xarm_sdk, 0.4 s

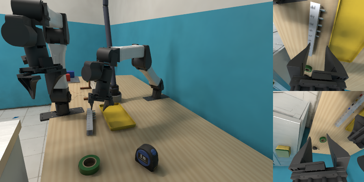R 266 -376 188, 16 11 -98, -44 90 3, 50. L 209 -168 70, 0 -18 -98, 25 95 -17, 50. Camera 828 -361 384, -80 51 -33, 51 85 8
right.set_servo_cartesian([266.1, -376.3, 187.5, 178.1, 11.0, -154.1])
right.set_gripper_position(567)
left.set_servo_cartesian([209.2, -168.4, 69.7, -170.2, 2.5, 165.5])
left.set_gripper_position(567)

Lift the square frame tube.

left.set_servo_cartesian([206.8, -195.0, 44.3, -167.9, 4.4, 166.2])
left.set_gripper_position(476)
